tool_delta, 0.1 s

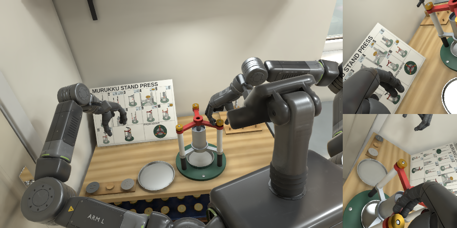R 122 544 697, 1 100 1, -97 1 23, 32, tips 15 24 124, 24 70 126, 6 70 125, -10 41 63, -21 40 58. L -267 523 690, 0 100 0, -47 0 -88, 59, tips 15 -10 124, 24 -84 125, 7 -84 125, -10 -41 66, -21 -39 60. Base. Camera 794, -6 58 82, 99 11 0

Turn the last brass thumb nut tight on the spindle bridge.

R499500501499501447490t500504500i499494500m500495500r500500503l500500502 L500499500500500500499t500500500i500500500m500500500r500500500l500500500 B500500500
